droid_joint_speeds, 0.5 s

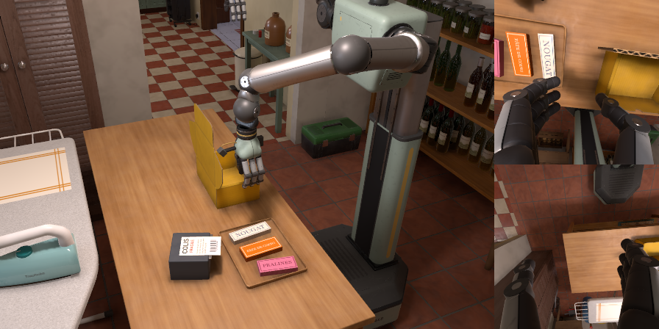R joints 4 140 -6 102 -76 49 14, 381 -520 471, 0 0 -100, 0 100 0, 126, tips 0 -75 145, 23 74 147, 0 74 147, -23 74 147. L joints 107 25 -126 83 -63 19 -120, 605 201 170, -1 -1 -100, 7 -100 1, 54, tips 0 39 145, 23 -33 146, 0 -33 146, -23 -33 146. Torso joints 814. Base. Camera 1056 1325 998, -31 -78 -54, -93 37 0

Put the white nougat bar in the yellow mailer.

[0.00, 0.00, 0.00, 0.00, 0.00, 0.00, 0.00, 0.00, 0.000, 0.000, 0.000, 0.000, 0.000, 0.000, 0.000, 0.000, 0.000, 0.000, 0.000, 0.000, -0.31, 0.08, 0.02, -0.52, 0.03, -0.01, -0.48, 0.58, 0.000, -0.006, 0.000, 0.000, -0.001, 0.000, 0.000, -0.001, 0.000, 0.000, -0.001, 0.000, 0.001, 0.000, 0.000, 0.000]
